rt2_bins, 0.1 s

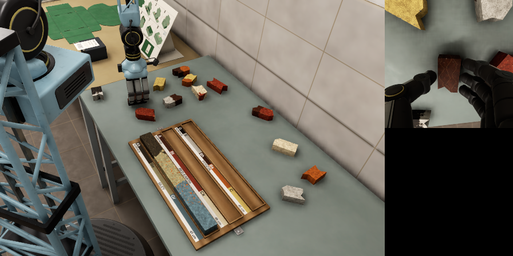R 557 -21 44, -1 0 -100, -79 -61 0, 46, tips 0 -36 176, 30 34 178, 0 33 178, -30 33 178. Base. Camera -418 -575 889, 70 21 -69, 33 -94 4

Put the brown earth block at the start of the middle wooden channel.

0 128 128 125 128 128 128 187 128 124 130 128 129 129 128 129 129 128 129 129 128 128 128
